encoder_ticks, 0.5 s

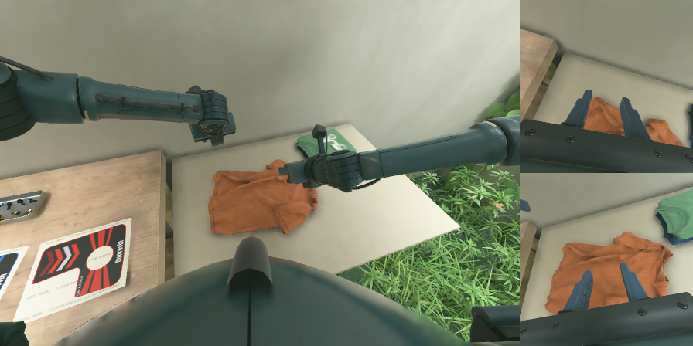R joints 95 43 -121 121 -156 47 93, 494 -104 185, 66 31 -68, 35 -93 -9, 43. L joints 99 22 -114 91 56 -71 -80, 604 124 222, 61 21 -77, 33 -94 0, 44. Torso joints 493. Base. Head -2 48. Camera 108 -3 599, 67 -2 -74, -4 -100 0
3131,2542,670,3427,274,2585,3112,43,3171,2298,750,3079,2682,1243,1138,44,493,0,0,2048,2025,2595

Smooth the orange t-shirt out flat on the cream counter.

3094,2391,707,3429,320,2763,3191,43,3141,2339,738,3088,2624,1325,1130,44,491,0,0,2048,2026,2593
